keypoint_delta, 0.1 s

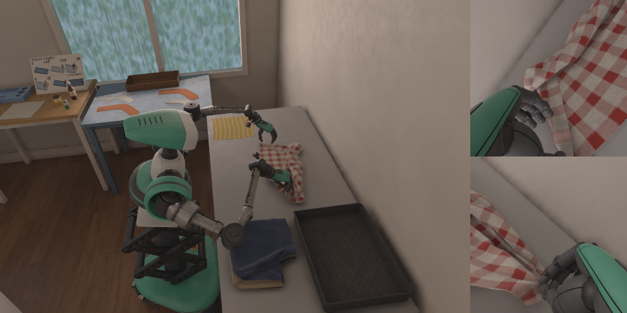R 165 1072 1101, 13 99 4, 96 -13 23, 0, tips 16 48 120, 22 59 125, 4 56 125, -13 52 122, -28 55 109. L 122 1123 1555, 2 100 5, -96 1 27, 49, tips 15 -15 124, 21 -79 125, 4 -79 125, -13 -78 121, -28 -80 109. Base. Camera 1173, -4 62 78, 100 6 0

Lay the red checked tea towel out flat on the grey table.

R500500500500500500500500500t502517492i498485494m500494497r500500500l500500500 L508518496512498511495499504t500494500i500504500m500501500r500500500l500500500 B500500500
